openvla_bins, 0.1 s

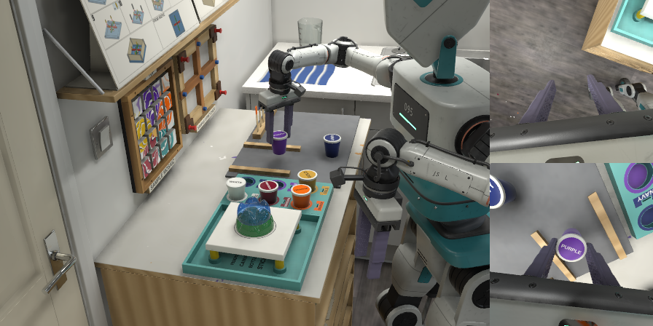R 108 -85 1912, 0 83 56, -84 31 -45, 57. L 249 201 1219, -4 88 47, -17 -47 87, 64. Base. Camera 953, -6 -87 -48

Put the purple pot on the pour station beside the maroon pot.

126 139 108 126 131 130 103 128 128 128 128 128 128 128 128 128 128
